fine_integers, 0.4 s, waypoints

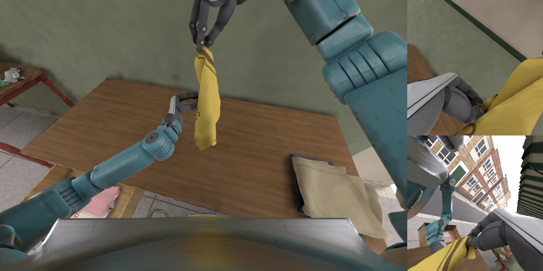R 474 5 1300, -16 39 -91, -36 83 42, 0, tips 19 41 126, 22 52 126, 3 43 122. L 504 17 1123, 53 -85 0, -85 -53 -1, 6, tips 16 -33 124, 21 -53 126, 4 -55 125. Base. Head 0 55. Camera 113 0 1441, 57 0 -82, 0 -100 0
47379,471,130034,5991,-29259,-6482,0,1910,4054,12560,2207,5243,12632,347,4341,12221,50410,1720,112311,16115,-8969,16105,563,1563,-3301,12407,2146,-5264,12616,400,-5464,12542,0,0,0,-13,9596

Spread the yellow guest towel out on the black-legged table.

47362,484,130064,5979,-29259,-6480,0,2110,8182,10278,1723,2239,10998,524,3833,11798,50250,1648,112309,16112,-8972,16102,0,1518,-3971,12434,2143,-4642,12412,388,-4638,12550,-1,-10,0,-13,9593
